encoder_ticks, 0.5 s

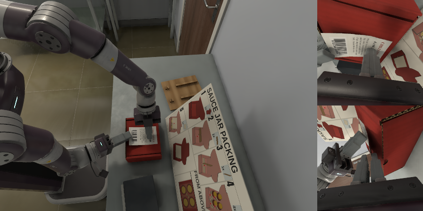R joints -23 44 80 63 -4 -80 -82, 462 -2 99, 85 44 -28, -31 0 -95, 10. L joints -10 63 23 57 -135 -41 66, 549 -1 92, 1 -47 -88, 100 3 -1, 0. Torso joints 832. Base. Camera 560 -226 734, 5 48 -87, 100 -9 1
1788,2544,2953,2765,2001,1139,1112,10,1935,2764,2311,2693,513,1583,2802,0,832,0,0,2048

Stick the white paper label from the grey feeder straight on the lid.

1848,2335,2977,2974,1946,1220,1100,10,1932,2737,2327,2718,525,1595,2789,0,832,0,0,2048
